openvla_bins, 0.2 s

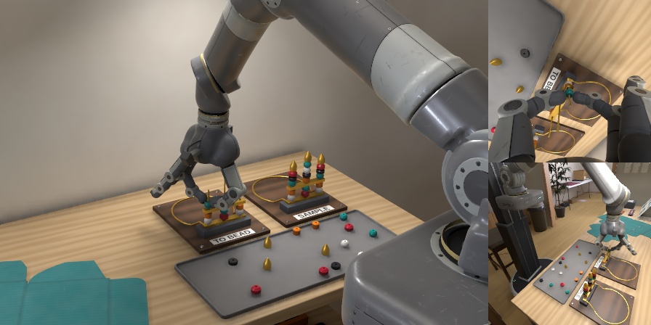R -73 82 1481, -7 89 45, -85 -29 44, 10, tips 0 -18 158, 30 109 170, 0 15 160, -30 113 167. Camera 782, 3 -91 -42

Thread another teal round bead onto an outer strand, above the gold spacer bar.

128 119 124 128 128 128 25 128 125 129 128 128 129 128 131 128 128 128 128
